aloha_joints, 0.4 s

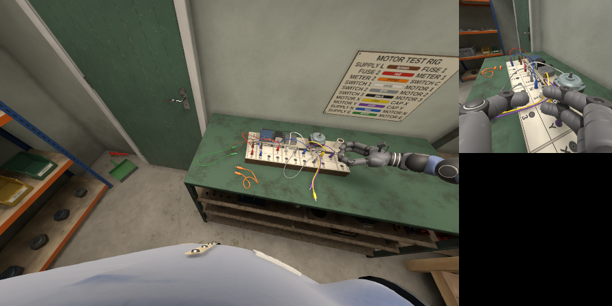R joints 80 82 -109 101 -10 42 152, 696 -433 152, 33 87 -37, 92 -39 -8, 20, tips 0 -22 159, 15 21 160, -15 20 160. Torso joints 784. Base. Camera 126 4 753, 61 12 -79, 19 -98 -1
[1.392, 1.433, -1.901, 1.768, -0.171, 0.739, 2.657, 0.13, 0.000, -0.022, 0.159, 0.015, 0.021, 0.160, -0.015, 0.020, 0.160, 0.784, 0.000, 0.000, 0.000]

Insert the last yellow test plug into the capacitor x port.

[1.633, 1.303, -1.942, 1.698, -0.833, 0.817, 2.190, 0.13, 0.000, -0.022, 0.158, 0.015, 0.021, 0.160, -0.015, 0.020, 0.159, 0.784, 0.000, 0.000, 0.000]
